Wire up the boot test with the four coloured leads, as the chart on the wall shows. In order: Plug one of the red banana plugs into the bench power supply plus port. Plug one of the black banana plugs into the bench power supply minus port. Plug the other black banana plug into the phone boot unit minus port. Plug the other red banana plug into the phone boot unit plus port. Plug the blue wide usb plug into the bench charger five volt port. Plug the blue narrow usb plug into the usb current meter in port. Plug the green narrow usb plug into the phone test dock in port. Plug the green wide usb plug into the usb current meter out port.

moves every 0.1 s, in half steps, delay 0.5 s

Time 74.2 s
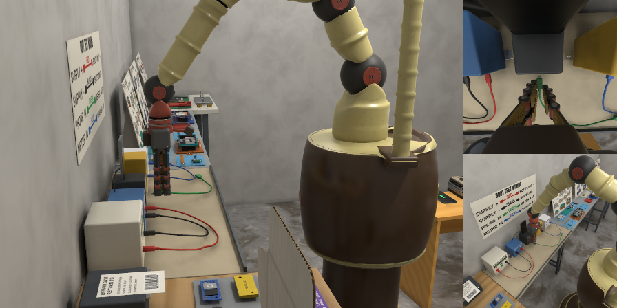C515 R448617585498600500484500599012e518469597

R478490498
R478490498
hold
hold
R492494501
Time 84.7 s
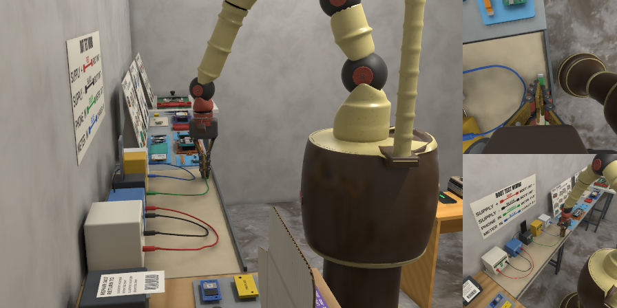C515 R475626648501600501600499504000e526467631

hold
hold
R502498500
hold
hold
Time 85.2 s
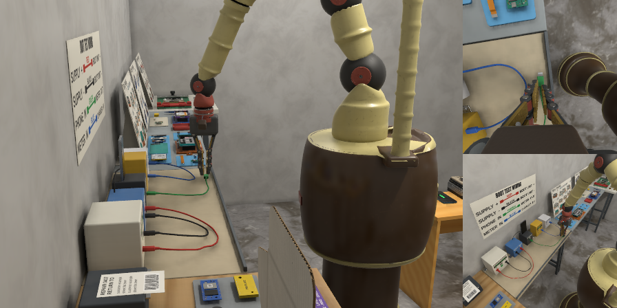C515 R475622648499600499600501505011e529464631

hold
R501502490
R500510484500498500500
R500516484
R501518488
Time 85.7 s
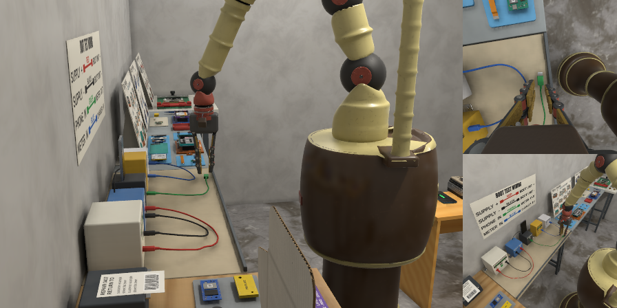C515 R475621648500600499600501505023e529463631

R503518494
R504514500
R505506506
R505500508
R503496510
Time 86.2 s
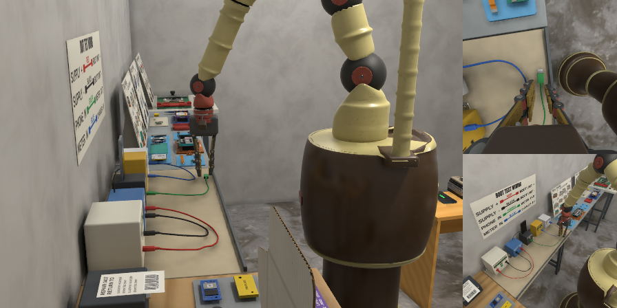C515 R475623646500600499600500505023e528464630

R501496510
R501498510502500500500
R501498508
hold
R502498502
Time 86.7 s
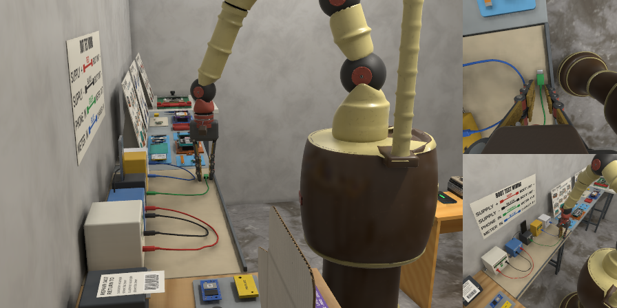C515 R475627645500600499600500506023e526467631

hold
hold
R502500500
R502502500500500500477
R502502500
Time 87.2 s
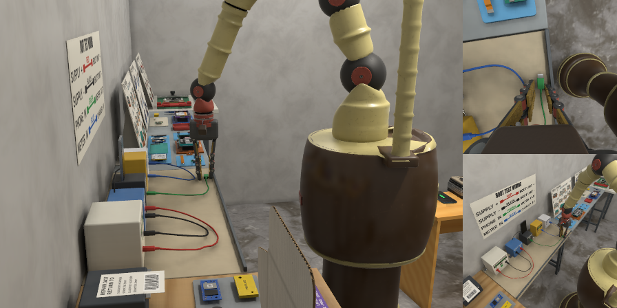C515 R475626648500600500600500506023e526467632

hold
hold
hold
hold
hold
hold
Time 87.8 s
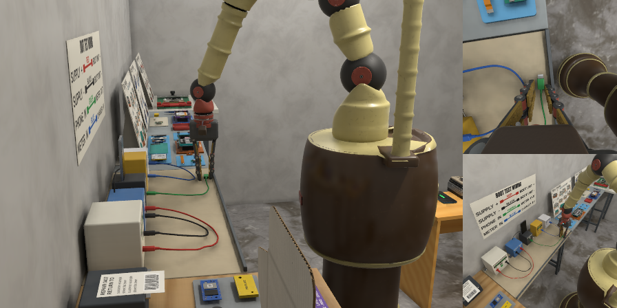C515 R475627648500600500600500506023e526467632

hold
hold
R502484498500494500500
R500466496498488500500
R493436491498476500500
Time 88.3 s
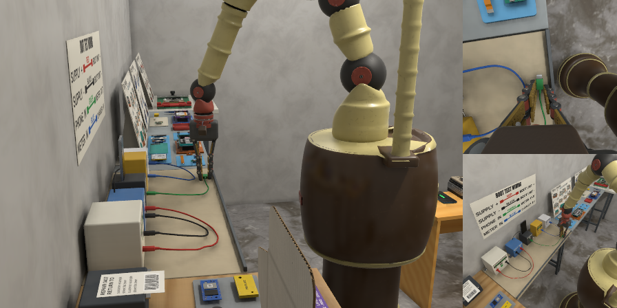C515 R475627648500600500600500506015e526467632

R490418483500464500500
R479428468500446500500
R471456453500434500500
R464482445500428500500
R462494444500428500500
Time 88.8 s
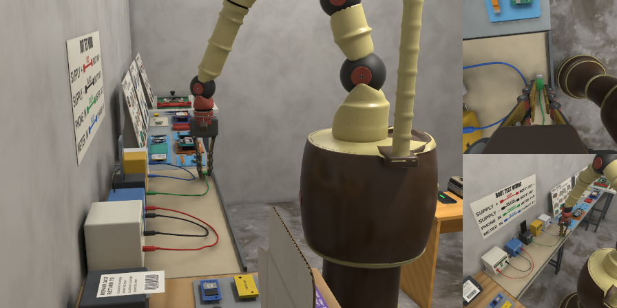C515 R475623648499600500599501512015e527465631

R464498443500428502500
R468496443500428502500
R468494443498428502500
R468496443498428502500
R464502445498430502500
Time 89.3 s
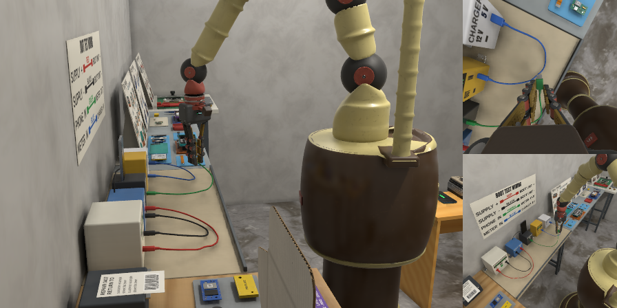C515 R468610637500600500578500562015e532458624

R461506450498434502500
R462518462498446502500
R463526476498460502500
R471524489498476502500
R481516496498488502500
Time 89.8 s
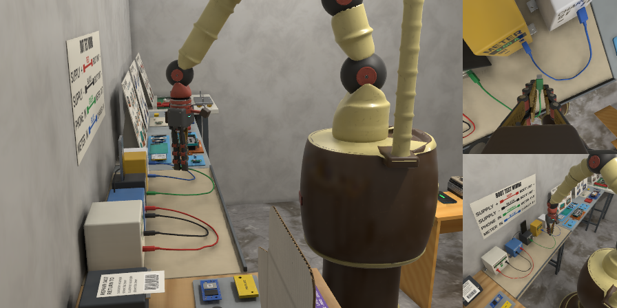C515 R458610621499600501523500597015e527460616

R494506501
R500500502
hold
hold
hold
